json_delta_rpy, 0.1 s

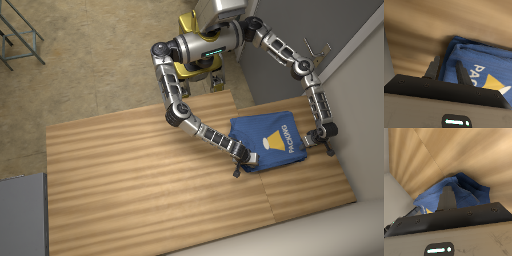R 605 28 62, 29 46 -84, -45 -71 -54, 0. L 615 319 63, 3 0 -100, -13 -99 0, 40. Base. Camera 748 -375 1223, -34 16 -93, 36 93 3

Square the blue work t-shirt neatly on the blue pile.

{"left": {"position": {"x": 0.1, "y": 2.0, "z": 1.9}, "rotation": {"roll": 0.3, "pitch": -0.3, "yaw": 0.0}, "grip": 0.39}}
